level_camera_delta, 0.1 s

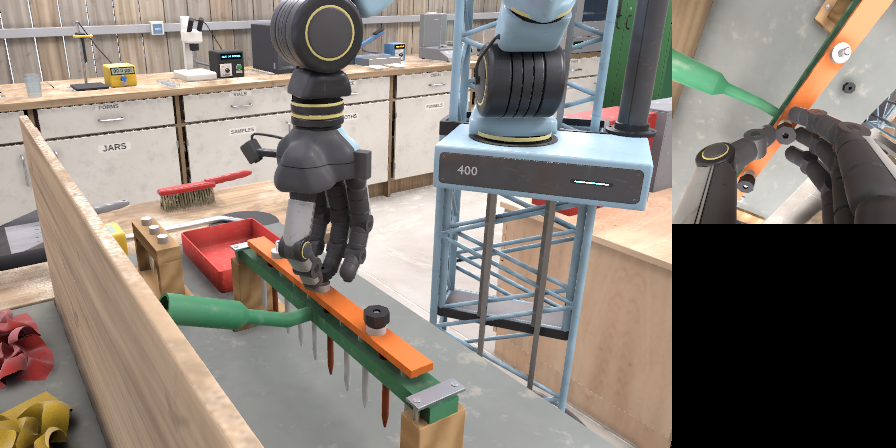R -21 315 676, 0 100 0, 47 0 88, 22, tips 0 -22 175, 30 14 175, 0 24 178, -30 13 175. Camera 495, 0 36 93, 100 1 0

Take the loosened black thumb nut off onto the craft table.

R501499501500448500485t500516493i500498500m500488496r500498500
